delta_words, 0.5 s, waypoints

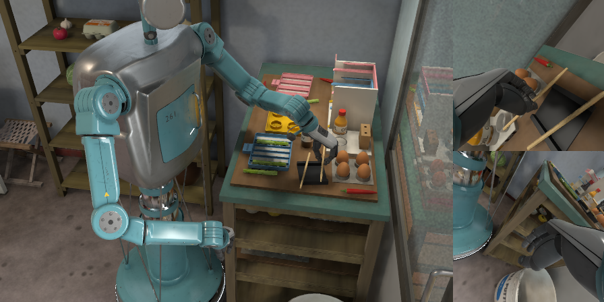R -38 1153 1014, 0 100 0, 42 0 91, 19, tips 15 30 124, 24 64 125, 6 64 126. L 308 981 1273, 3 99 12, -96 0 28, 3, tips 15 -37 125, 24 -56 125, 7 -55 126. Base. Camera 1836, -2 59 81, 100 3 0

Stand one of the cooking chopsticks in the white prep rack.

R right 0 open 1t500500500i500500500m500500500 L right 73 up 77 away 66 tipaway 32 cw 4 tipright 9 close 3t501492498i499503499m500504498
